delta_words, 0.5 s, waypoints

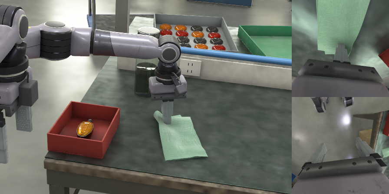R -206 463 720, 0 100 0, 18 0 98, 94. L 96 665 1176, 6 100 3, -99 6 -16, 0. Camera 1441, 3 45 89, 100 -6 0

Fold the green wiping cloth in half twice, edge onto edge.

R right 0 L left 23 down 4 tipnear 2 ccw 7 tipleft 4 open 1
